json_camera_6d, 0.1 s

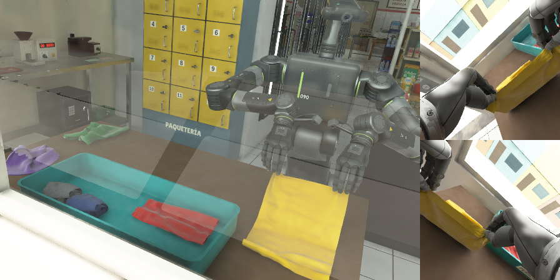R 213 93 1057, -15 97 17, -29 12 -95, 0, tips 19 47 121, 19 58 126, 5 47 122, -13 47 122, -27 49 109. L 374 139 984, -22 96 20, 56 -5 83, 0, tips 15 -37 124, 21 -50 125, 5 -47 126, -12 -47 122, -28 -49 110. Base. Camera 1463, 9 -92 -38
{"right": {"position": [0.213, 0.093, 1.057], "rotation": [0.944, 0.196, -0.264, -0.291, 0.120, -0.949], "gripper": 0.000, "thumb": [0.019, 0.047, 0.121], "index": [0.019, 0.058, 0.126], "middle": [0.005, 0.047, 0.122], "ring": [-0.013, 0.047, 0.122], "little": [-0.027, 0.049, 0.109]}, "left": {"position": [0.374, 0.139, 0.984], "rotation": [-0.803, -0.289, 0.522, 0.556, -0.048, 0.830], "gripper": 0.000, "thumb": [0.015, -0.037, 0.124], "index": [0.021, -0.050, 0.125], "middle": [0.005, -0.047, 0.126], "ring": [-0.012, -0.047, 0.122], "little": [-0.028, -0.049, 0.110]}, "base": [0.000, 0.000, 0.000]}

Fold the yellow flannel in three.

{"right": {"position": [0.222, 0.106, 1.087], "rotation": [0.944, 0.201, -0.262, -0.295, 0.157, -0.942], "gripper": 0.000, "thumb": [0.020, 0.073, 0.106], "index": [0.020, 0.034, 0.116], "middle": [0.005, 0.044, 0.120], "ring": [-0.013, 0.047, 0.122], "little": [-0.027, 0.049, 0.109]}, "left": {"position": [0.382, 0.152, 1.015], "rotation": [-0.803, -0.290, 0.522, 0.562, -0.075, 0.824], "gripper": 0.000, "thumb": [0.020, -0.073, 0.106], "index": [0.019, -0.029, 0.115], "middle": [0.005, -0.037, 0.120], "ring": [-0.012, -0.048, 0.122], "little": [-0.028, -0.049, 0.109]}, "base": [0.000, 0.000, 0.000]}
